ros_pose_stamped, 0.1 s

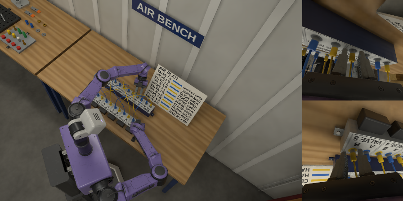R 433 175 67, 28 49 -83, -87 50 0, 26. L 525 383 94, -38 -45 -81, 76 -64 0, 26. Base. Camera 83 -403 1657, 29 39 -87, 90 -42 11
right_pose: {position: {x: 0.4333, y: 0.1748, z: 0.0668}, orientation: {x: -0.478, y: 0.828, z: 0.148, w: 0.254}}
right_gripper: {position: 0.0257}
left_pose: {position: {x: 0.5246, y: 0.3830, z: 0.0936}, orientation: {x: 0.862, y: 0.401, z: -0.282, w: 0.131}}
left_gripper: {position: 0.0257}
base: {forward: 0.0000, left: 0.0000, turn_left: 0.000}

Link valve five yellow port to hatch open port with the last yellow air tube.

right_pose: {position: {x: 0.4247, y: 0.1626, z: 0.1000}, orientation: {x: -0.478, y: 0.828, z: 0.148, w: 0.253}}
left_pose: {position: {x: 0.5355, y: 0.3955, z: 0.1274}, orientation: {x: 0.863, y: 0.401, z: -0.279, w: 0.130}}
